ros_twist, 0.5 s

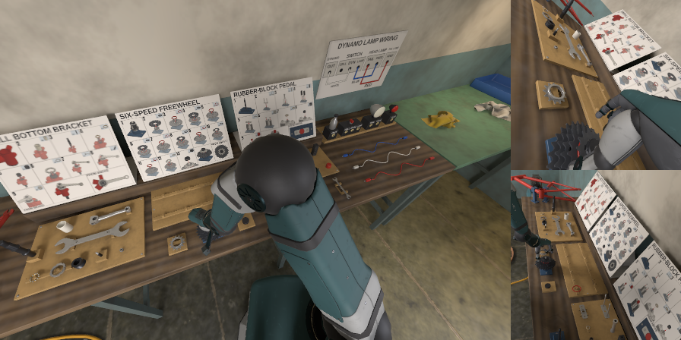R 323 411 82, 14 5 -99, 45 88 11, 56, tips 18 -2 124, 15 93 125, 6 44 74. Base. Camera 16 181 796, 64 7 -77, 10 -99 0

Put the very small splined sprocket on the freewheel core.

twist: {linear: {x: 0.022, y: -0.019, z: 0.000}, angular: {x: 0.00, y: 0.00, z: -0.06}}
gripper: {position: 0.041}
thumb: {thumb_x: -0.004, thumb_y: 0.006, thumb_z: 0.001}
index: {index_x: 0.000, index_y: 0.000, index_z: 0.000}
middle: {middle_x: 0.000, middle_y: 0.000, middle_z: 0.000}
cmd_vel: {linear: {x: 0.000, y: 0.000}, angular: {z: 0.000}}
